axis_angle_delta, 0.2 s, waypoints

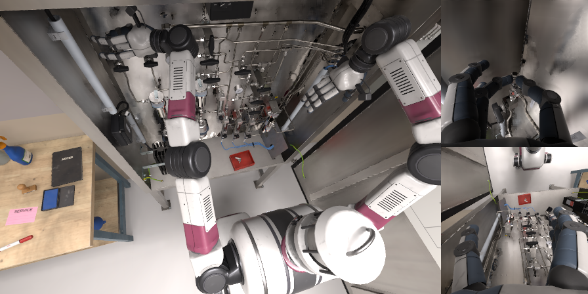R 443 -243 806, 0 0 -100, 0 100 0, 126, tips 0 -75 145, 23 74 147, 0 74 147, -23 74 147. L 733 403 889, 50 84 -18, 86 -51 0, 3, tips 0 11 143, 23 -52 150, 0 -10 144, -23 -60 151. Camera 116 261 1299, 42 -19 -89, -24 -97 9

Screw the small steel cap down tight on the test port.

right position: 0.0 0.1 0.0
left position: 0.1 0.6 0.0; rotation: 0.04 -0.10 -0.99 4.8; gripper: 0.0; thumb: 0.0 -2.8 -1.7; index: 0.0 0.1 0.0; middle: 0.0 4.0 -2.9; ring: 0.0 0.0 0.0
